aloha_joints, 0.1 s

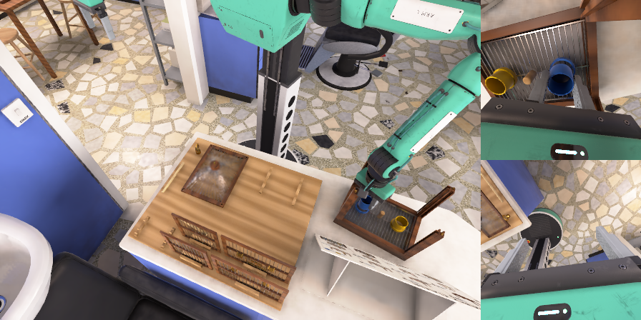R joints 105 70 -92 119 -80 98 -130, 475 -348 468, 0 0 -100, 0 -100 0, 110. L joints 61 98 -119 108 59 -36 12, 240 625 81, 3 11 -99, -27 -96 -12, 38. Torso joints 884. Base. Camera 840 585 930, -44 -39 -81, -65 76 -2
[1.073, 1.718, -2.076, 1.883, 1.025, -0.625, 0.215, 0.34, 1.832, 1.213, -1.609, 2.081, -1.389, 1.706, -2.262, 1.00, 0.884, 0.000, 0.000, 0.000]

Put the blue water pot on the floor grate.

[1.068, 1.707, -2.081, 1.874, 1.020, -0.616, 0.225, 0.31, 1.832, 1.213, -1.609, 2.081, -1.389, 1.706, -2.262, 1.00, 0.884, 0.000, 0.000, 0.000]
